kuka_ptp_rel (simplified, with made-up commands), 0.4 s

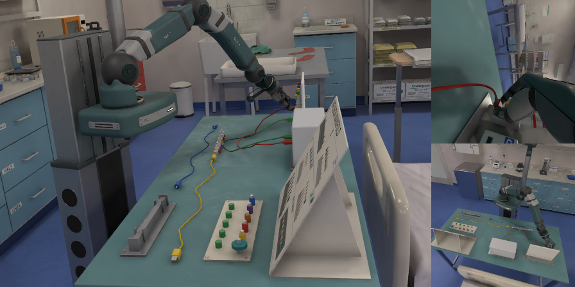R joints -67 58 83 -14 -53, 364 665 67, 62 21 -76, -29 96 3, 2, tips 16 35 124, 16 60 126, 7 45 63. Torso joints 699. Base. Camera 1035 -1273 554, -45 85 -29, 89 44 -8

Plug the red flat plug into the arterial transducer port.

PTP_REL {A1 0.90, A2 1.00, A3 -1.80, A4 0.47, A5 -0.68}
GRIP(0.0)
SET_thumb({thumb_x 1.1, thumb_y 7.2, thumb_z -6.1})
SET_index({index_x 1.8, index_y -6.9, index_z -7.0})
